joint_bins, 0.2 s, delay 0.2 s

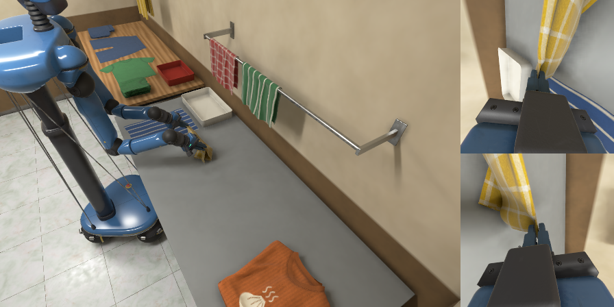R joints 34 0 112 26 -71 -123, 533 -409 124, 75 0 -66, 66 0 75, 9. L joints -53 19 84 -38 -73 -36, 533 -161 109, 74 0 -67, -67 0 -74, 4. Torso joints 687. Base. Camera 129 -1434 1133, 35 62 -70, 87 -50 -1

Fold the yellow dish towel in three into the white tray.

128 128 128 128 128 128 12 128 128 128 128 128 128 14 128 128 128 128
